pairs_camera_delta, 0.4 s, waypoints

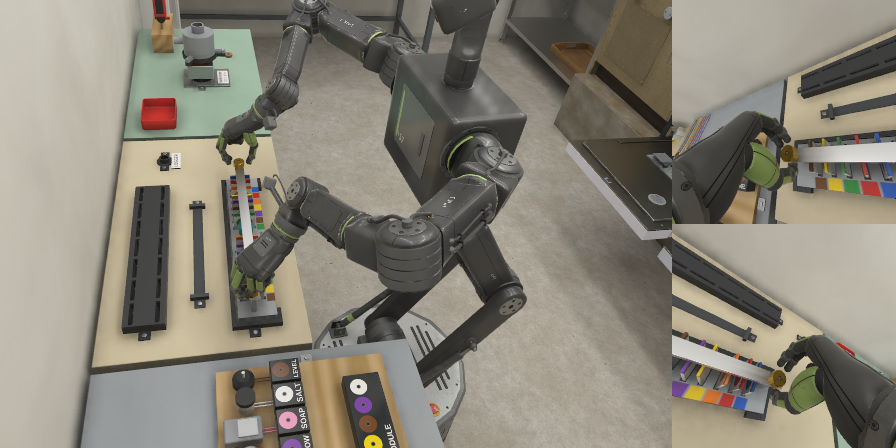R -250 -167 1407, -10 73 67, -100 -7 -6, 35, tips 15 22 124, 24 72 125, 7 72 126, -10 41 64, -22 40 58. L -163 123 1103, -10 73 68, 79 -36 50, 35, tips 15 -22 124, 24 -72 125, 7 -72 126, -10 -41 64, -22 -39 59. Base. Camera 947, 9 -73 -67

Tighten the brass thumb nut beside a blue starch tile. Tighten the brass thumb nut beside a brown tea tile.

R: position x=+0 y=+1 z=-1 grip=-1 thumb thumb_x=-1 thumb_y=+0 thumb_z=+0 index index_x=+0 index_y=+0 index_z=+1 middle middle_x=+0 middle_y=-1 middle_z=+0 ring ring_x=+0 ring_y=-1 ring_z=+1 little little_x=+1 little_y=-1 little_z=+2 | L: position x=+0 y=-1 z=-1 rotation rx=-0.2 ry=-2.5 rz=-2.5 grip=+1 thumb thumb_x=+0 thumb_y=+0 thumb_z=+0 index index_x=+0 index_y=-1 index_z=+0 middle middle_x=+0 middle_y=+0 middle_z=+0 ring ring_x=+0 ring_y=+1 ring_z=+2 little little_x=+0 little_y=+0 little_z=+0 | base forward=+0 left=+0 turn_left=+0.0
